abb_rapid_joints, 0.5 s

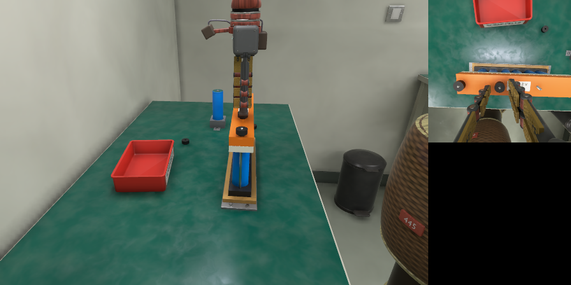R joints 28 10 28 94 0 48 167, 512 -255 212, -1 0 -100, -26 -97 1, 41. Torso joints 289. Base. Camera 725 379 444, -19 -87 -45, -98 22 -1
MoveAbsJ [27.9,10.4,27.8,94.3,-0.4,47.6,167.2], vmax, fine, tool0;
g_MoveTo 40.9;
Set_torso [289.4];
Set_base [0.0,0.0,0.0];

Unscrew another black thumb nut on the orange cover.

MoveAbsJ [27.9,10.9,28.6,94.6,-0.4,45.8,167.7], vmax, fine, tool0;
g_MoveTo 13.9;
Set_base [0.0,0.1,0.0];
